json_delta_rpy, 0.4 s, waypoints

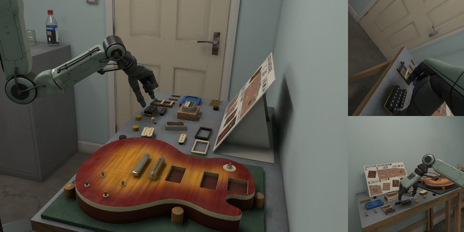R 532 -86 64, 28 -31 -91, 74 67 0, 52, tips 20 7 149, 20 105 150, 8 53 90, -14 48 80. Base. Camera 8 -1155 498, 48 79 -39, 86 -50 5

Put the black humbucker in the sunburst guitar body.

{"arm": {"position": {"x": 9.1, "y": -6.1, "z": -33.8}, "thumb": {"thumb_x": -0.1, "thumb_y": -0.2, "thumb_z": 0.0}, "index": {"index_x": 0.0, "index_y": 0.2, "index_z": 0.0}, "middle": {"middle_x": 0.0, "middle_y": 0.0, "middle_z": 0.1}, "ring": {"ring_x": 0.0, "ring_y": -0.8, "ring_z": 0.1}}}
